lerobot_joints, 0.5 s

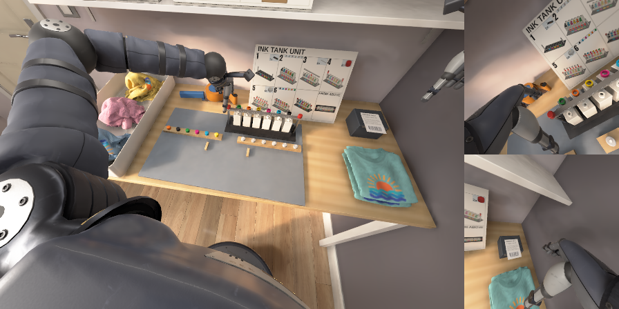R joints 97 34 -80 72 -123 88 -119, 701 -259 342, 0 0 -100, 89 -46 0, 96, tips 15 -12 123, 21 106 124, 4 106 125, -13 107 122, -28 104 102. L joints 102 53 -118 97 56 -56 77, 618 311 158, 0 0 -100, -96 -29 0, 96, tips 15 11 123, 24 -105 124, 6 -105 126, -10 -40 66, -21 -39 59. Torso joints 720. Base. Head 27 56. Camera 113 32 619, 50 25 -83, 46 -89 0
{"right_j1.pos": 96.6, "right_j2.pos": 34.1, "right_j3.pos": -79.7, "right_j4.pos": 71.5, "right_j5.pos": -122.5, "right_j6.pos": 87.9, "right_j7.pos": -118.6, "right_grip.pos": 100, "right_thumb_x.pos": 15.0, "right_thumb_y.pos": -12.0, "right_thumb_z.pos": 123.1, "right_index_x.pos": 21.1, "right_index_y.pos": 105.7, "right_index_z.pos": 124.2, "right_middle_x.pos": 4.0, "right_middle_y.pos": 106.3, "right_middle_z.pos": 125.3, "right_ring_x.pos": -12.5, "right_ring_y.pos": 106.7, "right_ring_z.pos": 121.6, "right_little_x.pos": -28.1, "right_little_y.pos": 104.4, "right_little_z.pos": 102.2, "left_j1.pos": 101.7, "left_j2.pos": 52.7, "left_j3.pos": -118.2, "left_j4.pos": 97.3, "left_j5.pos": 56.4, "left_j6.pos": -55.8, "left_j7.pos": 77.0, "left_grip.pos": 100, "left_thumb_x.pos": 14.8, "left_thumb_y.pos": 11.1, "left_thumb_z.pos": 123.3, "left_index_x.pos": 23.8, "left_index_y.pos": -105.5, "left_index_z.pos": 124.4, "left_middle_x.pos": 6.3, "left_middle_y.pos": -104.9, "left_middle_z.pos": 125.8, "left_ring_x.pos": -10.2, "left_ring_y.pos": -40.3, "left_ring_z.pos": 65.9, "left_little_x.pos": -21.5, "left_little_y.pos": -39.2, "left_little_z.pos": 59.3, "t1.pos": 719.6, "forward.pos": 0.0, "left.pos": 0.0, "turn_left.pos": 0.0, "pan.pos": 27.1, "tilt.pos": 56.0}

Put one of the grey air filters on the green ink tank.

{"right_j1.pos": 96.6, "right_j2.pos": 34.1, "right_j3.pos": -79.7, "right_j4.pos": 71.6, "right_j5.pos": -122.5, "right_j6.pos": 87.8, "right_j7.pos": -118.6, "right_grip.pos": 100, "right_thumb_x.pos": 14.9, "right_thumb_y.pos": -12.0, "right_thumb_z.pos": 123.1, "right_index_x.pos": 21.1, "right_index_y.pos": 105.6, "right_index_z.pos": 124.2, "right_middle_x.pos": 3.9, "right_middle_y.pos": 106.3, "right_middle_z.pos": 125.3, "right_ring_x.pos": -12.6, "right_ring_y.pos": 106.7, "right_ring_z.pos": 121.6, "right_little_x.pos": -28.2, "right_little_y.pos": 104.3, "right_little_z.pos": 102.2, "left_j1.pos": 101.1, "left_j2.pos": 50.9, "left_j3.pos": -117.6, "left_j4.pos": 99.4, "left_j5.pos": 54.4, "left_j6.pos": -60.6, "left_j7.pos": 84.2, "left_grip.pos": 85, "left_thumb_x.pos": 15.0, "left_thumb_y.pos": -5.2, "left_thumb_z.pos": 123.8, "left_index_x.pos": 23.9, "left_index_y.pos": -93.8, "left_index_z.pos": 125.3, "left_middle_x.pos": 6.4, "left_middle_y.pos": -94.7, "left_middle_z.pos": 124.9, "left_ring_x.pos": -10.2, "left_ring_y.pos": -40.2, "left_ring_z.pos": 66.6, "left_little_x.pos": -21.2, "left_little_y.pos": -39.3, "left_little_z.pos": 59.3, "t1.pos": 719.6, "forward.pos": 0.0, "left.pos": 0.0, "turn_left.pos": 0.0, "pan.pos": 27.1, "tilt.pos": 56.0}
